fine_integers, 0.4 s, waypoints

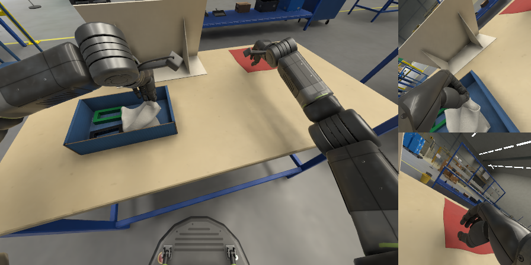R 871 -261 45, 50 -1 -87, 87 -4 50, 16, tips 15 31 124, 21 62 125, 4 62 126, -12 63 122, -27 65 109. L 558 149 81, 9 1 -100, -98 -17 -9, 0, tips 14 -44 124, 17 -52 126, 2 -48 125, -12 -47 121, -27 -49 110. Base. Head 0 39. Camera 216 0 372, 57 0 -82, 0 -100 0
87139,-26141,4526,19697,18850,5149,1615,1477,3119,12420,2107,6224,12531,398,6244,12567,-1246,6302,12159,-2717,6496,10909,55850,14917,8050,-23545,19745,-915,0,1369,-4413,12390,1684,-5231,12588,202,-4813,12511,-1232,-4669,12124,-2718,-4856,10952,0,0,0,1,6816

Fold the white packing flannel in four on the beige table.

84600,-26488,7044,19875,19920,5560,2081,1474,2883,12420,2106,6323,12532,399,6345,12567,-1247,6517,12161,-2712,6760,10909,55527,15181,13510,-22860,19703,-1626,0,1907,-7119,11090,1973,-3481,11874,496,-4059,12160,-1235,-4684,12133,-2712,-4851,10952,-1,-47,-2,6,6814
